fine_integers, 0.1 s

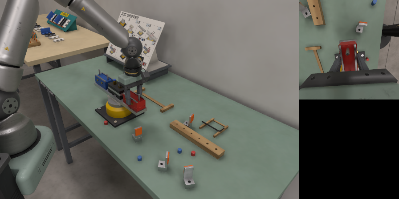R 274 -386 929, 0 0 -100, -67 74 0, 46. Base. Camera -528 -466 1433, 85 2 -53, 2 -100 0
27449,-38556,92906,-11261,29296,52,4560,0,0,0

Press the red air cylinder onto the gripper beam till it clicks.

27458,-38555,92006,-11282,29367,72,3562,-4,-5,5
